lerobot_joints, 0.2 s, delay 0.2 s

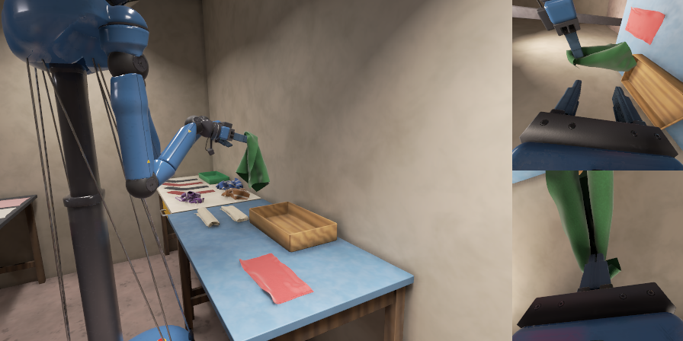R joints -38 -6 136 -39 -68 30, 504 -53 464, 95 0 -31, 0 100 0, 2. L joints 18 6 125 71 -100 30, 481 126 463, 35 -87 -35, 3 38 -92, 58. Torso joints 837. Base. Camera 92 -1197 541, 36 92 -17, 93 -37 -4
{"right_j1.pos": -37.7, "right_j2.pos": -5.6, "right_j3.pos": 136.1, "right_j4.pos": -38.9, "right_j5.pos": -68.2, "right_j6.pos": 30.4, "right_grip.pos": 2, "left_j1.pos": 17.8, "left_j2.pos": 5.6, "left_j3.pos": 124.8, "left_j4.pos": 71.5, "left_j5.pos": -99.9, "left_j6.pos": 29.7, "left_grip.pos": 62, "t1.pos": 836.7, "forward.pos": 0.0, "left.pos": 0.0, "turn_left.pos": 0.0}

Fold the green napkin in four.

{"right_j1.pos": -37.7, "right_j2.pos": -5.7, "right_j3.pos": 136.1, "right_j4.pos": -39.0, "right_j5.pos": -68.2, "right_j6.pos": 30.4, "right_grip.pos": 3, "left_j1.pos": 17.1, "left_j2.pos": 7.1, "left_j3.pos": 123.2, "left_j4.pos": 78.2, "left_j5.pos": -96.0, "left_j6.pos": 39.0, "left_grip.pos": 62, "t1.pos": 836.7, "forward.pos": 0.0, "left.pos": 0.1, "turn_left.pos": 0.0}
